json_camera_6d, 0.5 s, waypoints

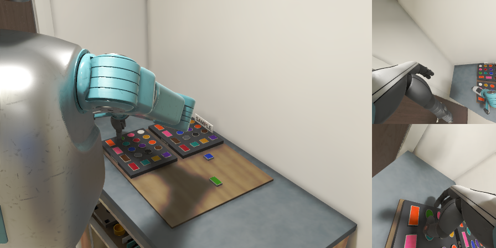R -228 41 1472, 3 85 52, -8 -52 85, 17, tips 17 25 107, 17 69 108, 7 44 67. L -321 -410 1127, -3 86 51, -10 50 -86, 96, tips 15 12 123, 21 -106 124, 4 -106 125. Base. Camera 830, 3 -86 -51
{"right": {"position": [-0.228, 0.041, 1.472], "rotation": [-0.996, 0.072, -0.054, -0.084, -0.517, 0.852], "gripper": 0.017, "thumb": [0.017, 0.025, 0.107], "index": [0.017, 0.069, 0.108], "middle": [0.007, 0.044, 0.067]}, "left": {"position": [-0.321, -0.410, 1.127], "rotation": [0.995, 0.073, -0.073, -0.100, 0.505, -0.857], "gripper": 0.096, "thumb": [0.015, 0.012, 0.123], "index": [0.021, -0.106, 0.124], "middle": [0.004, -0.106, 0.125]}, "base": [0.000, 0.000, 0.000]}

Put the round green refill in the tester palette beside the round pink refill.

{"right": {"position": [-0.228, 0.036, 1.469], "rotation": [-0.995, 0.086, -0.045, -0.083, -0.515, 0.853], "gripper": 0.017, "thumb": [0.017, 0.025, 0.107], "index": [0.017, 0.069, 0.108], "middle": [0.007, 0.044, 0.074]}, "left": {"position": [-0.321, -0.409, 1.127], "rotation": [0.995, 0.073, -0.072, -0.099, 0.506, -0.857], "gripper": 0.096, "thumb": [0.015, 0.012, 0.123], "index": [0.021, -0.106, 0.124], "middle": [0.004, -0.106, 0.125]}, "base": [0.000, 0.000, 0.000]}
